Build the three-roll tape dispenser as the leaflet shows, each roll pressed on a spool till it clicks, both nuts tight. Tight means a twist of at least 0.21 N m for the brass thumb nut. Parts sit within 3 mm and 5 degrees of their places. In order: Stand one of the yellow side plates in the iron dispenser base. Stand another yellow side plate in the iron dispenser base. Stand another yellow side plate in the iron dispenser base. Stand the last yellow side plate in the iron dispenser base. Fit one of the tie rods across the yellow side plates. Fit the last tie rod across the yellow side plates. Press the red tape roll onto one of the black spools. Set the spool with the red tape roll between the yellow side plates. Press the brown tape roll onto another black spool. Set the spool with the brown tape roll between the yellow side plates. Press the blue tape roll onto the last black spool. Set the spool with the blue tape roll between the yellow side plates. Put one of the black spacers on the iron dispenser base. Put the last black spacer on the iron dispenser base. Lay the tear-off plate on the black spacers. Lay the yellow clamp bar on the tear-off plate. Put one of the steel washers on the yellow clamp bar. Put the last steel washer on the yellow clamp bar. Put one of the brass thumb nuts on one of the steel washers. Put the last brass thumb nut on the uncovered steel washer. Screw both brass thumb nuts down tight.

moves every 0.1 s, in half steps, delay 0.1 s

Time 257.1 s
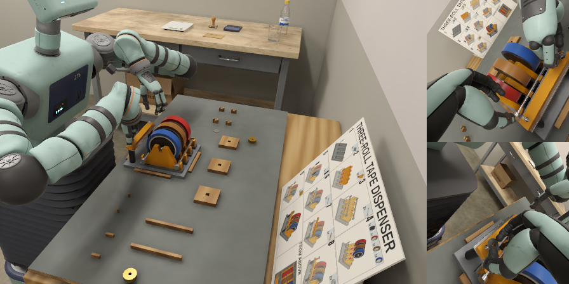C533 R449635450500600500498500600007t515525591i515552592m505537555e420600362 L460623480500600501415499553030t513482605i520439605m505440605e479611546

hold
R499502502
R499504502
R498502501
hold
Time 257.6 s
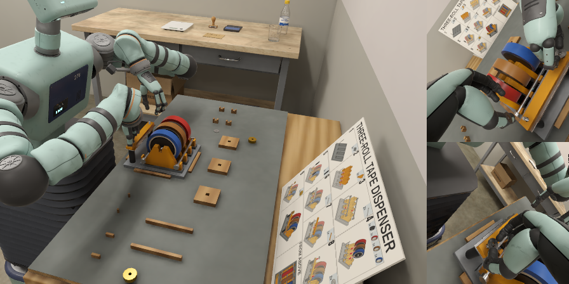C533 R450636450500600500498500600007t515525591i515552591m505537556e420601362 L460623480500600501415499553030t513482605i520439605m505440605e479611546

hold
R496502501
R496506501
R499506502
R499506502
hold
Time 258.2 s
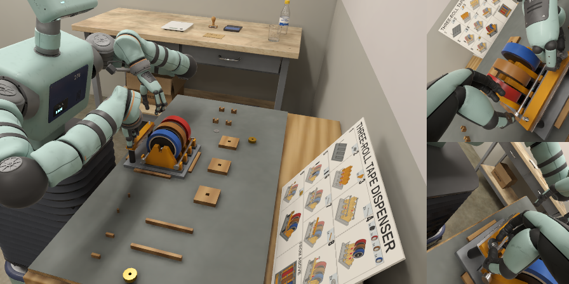C533 R450638450500600500498500600007t515525591i515552591m505537556e420602362 L460623480500600501415499553030t513482605i520439605m505440605e479611546

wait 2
Rt500502499i500499499
Rt500501500i500499500
Rt500499500i500501500
Rt500498500i500502500
Rt500497501i500503500
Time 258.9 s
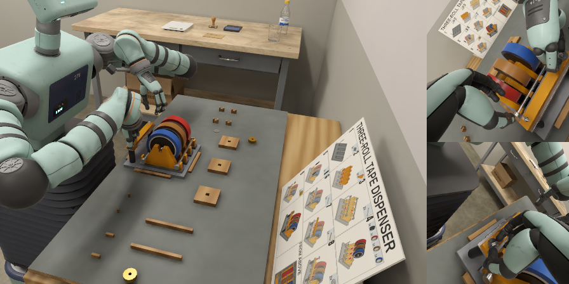C533 R449638450500600500498500600007t515525591i515552591m505537556e420602362 L460623480500600501415499553030t513482605i520439605m505440605e479611546

Rt499496500i499505500m500500503
Rm500500504
Rm500500505
Ri500502500m500500504
Ri500501500
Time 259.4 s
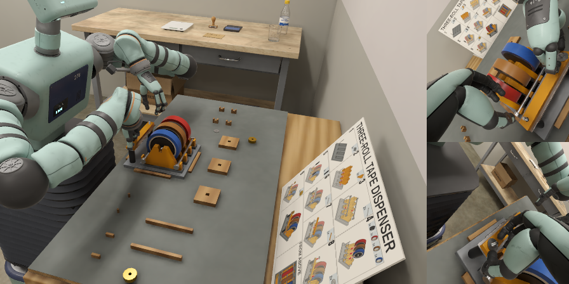C533 R449638450500600500498500600014t514521591i514558591m505537560e420602362 L460623480500600501415499553030t513482605i520439605m505440605e479611546

R498490501m500500502
R498476501
R498462501
R498456501
R498464501
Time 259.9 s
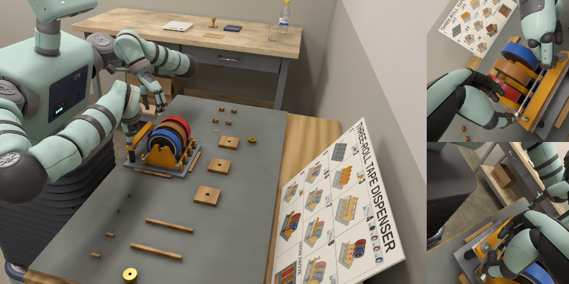C533 R449633450500600500498500600014t514521591i514558591m505536562e420599362 L460623480500600501415499553030t513482605i520439605m505440605e479611546

R499482502
hold
hold
hold
R500496500 L500496500 B499500500
R506496498 L506496498 B497500500
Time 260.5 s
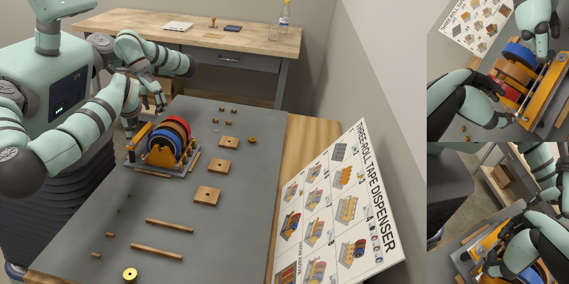C533 R450630450500600500498500600014t514521591i514558591m505536562e421597363 L460623480500600501415499553030t513482605i520439605m505440605e479611546

R510498499 L510498499 B494500500
R512498498 L512498498 B491500500
R516496497 L516496497 B489500500
R520496496 L520496496 B488500500
R525498495 L524496495 B487500500
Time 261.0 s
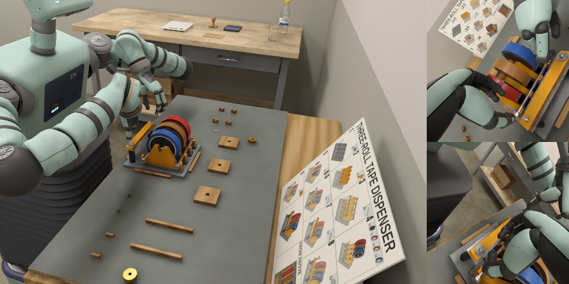C533 R449629450500600500498500600014t514521591i514558591m505536562e418597364 L460623480499600501415499553030t513482605i520439605m505440605e475614547

R527498494 L525498495 B486500500
R525498495 L527498494 B485499500
R525496495 L525498495 B485499500
R525496493 L523496493 B485500500
R524498495 L524496495 B486500500
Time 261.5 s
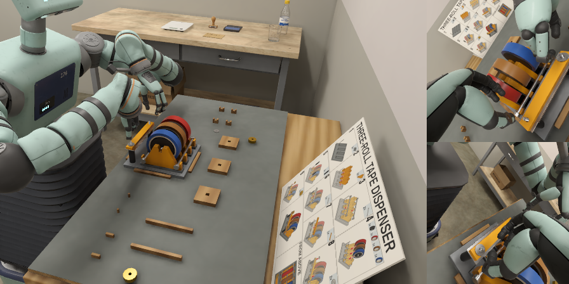C533 R450629450500600500498500600014t514521591i514558591m505536562e413598367 L460623480499600502415498553030t513482605i520439605m505440605e466620548

R522498498 L522498498 B488500500
R520498496 L520498496 B489500500
R515498495 L515498495 B491500500
R510496497 L508496498 B494500500
L504496499 B496500500
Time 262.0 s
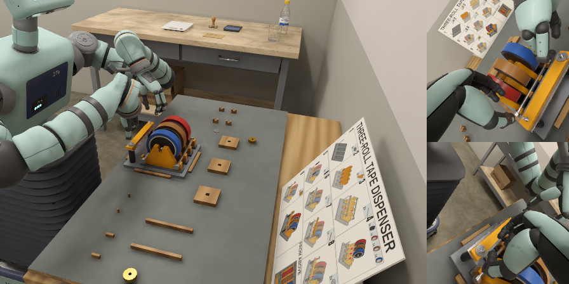C533 R449630450500600500498500600014t514521591i514558591m505536562e408599371 L460623480499600502415499553030t513482605i520439605m505440605e458624547

R502498501 L502498499
hold
hold
hold
hold
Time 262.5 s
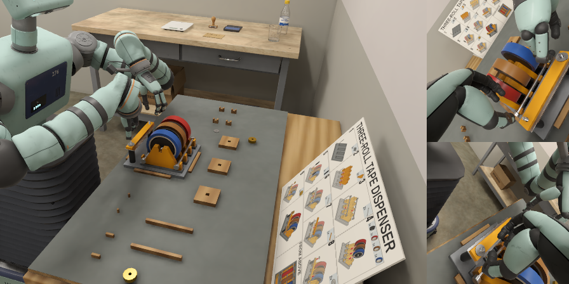C533 R449630450500600500498500600014t514521591i514558591m505536562e408599371 L460623480499600501415499553030t513482605i520439605m505440605e457624547

hold
Le503490510
Le508466527
Le511448536
Le510434541
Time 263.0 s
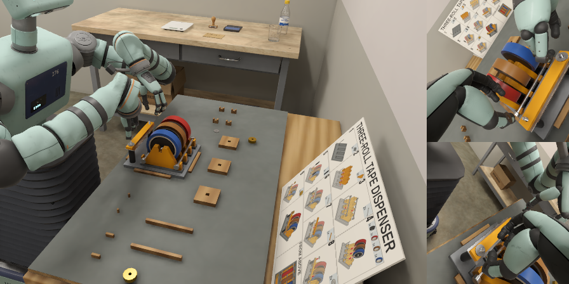C533 R449629450500600500498500600014t514521591i514558591m505536562e408598371 L460623480500600502415499552030t513482605i520439605m505440605e458620550

Le507422544
Le502414541
Le496408537
Le490406530
Le485410521
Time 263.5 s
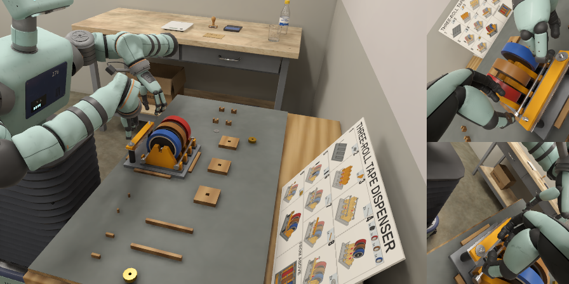C533 R449630450500600500498500600014t514521591i514558591m505536562e408599371 L460623480500600502415499552030t513482605i520439605m505440605e460596561

Le488438514
hold
hold
hold
hold
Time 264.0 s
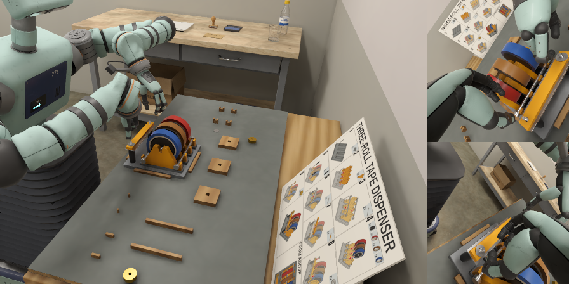C533 R449630450500600500498500600014t514521591i514558591m505536562e408599371 L460623480500600501415499553030t513482605i520439605m505440605e457583564

L498482501
L496470501
L496478501
hold
hold
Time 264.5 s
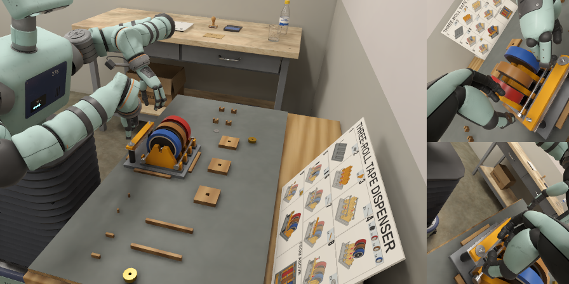C533 R449629450500600500498500600014t514521591i514558591m505536562e408598371 L460620480500600501415499553030t513482605i520439605m505440605e457580564

hold
hold
hold
L496496499
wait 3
Li500499501m500501500
Lt499506501i498492502m500507497
Lt500517501i497482501m499521481
